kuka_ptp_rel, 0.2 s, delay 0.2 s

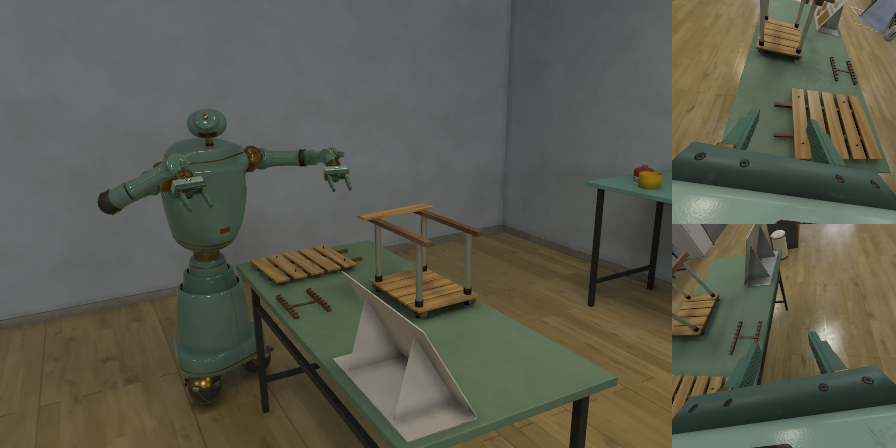R joints 67 75 -30 124 84 -100 -99, 552 -409 365, 78 -17 -60, -21 -98 1, 66. L joints 50 80 -31 111 -102 53 -20, 567 355 281, 68 -43 -59, -52 -85 3, 66. Torso joints 239. Base. Camera 2150 -1568 828, -62 73 -28, 77 64 -4

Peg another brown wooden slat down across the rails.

L: PTP_REL {A1 -10.63, A2 0.06, A3 4.11, A4 0.49, A5 17.55, A6 -14.09, A7 -14.26}
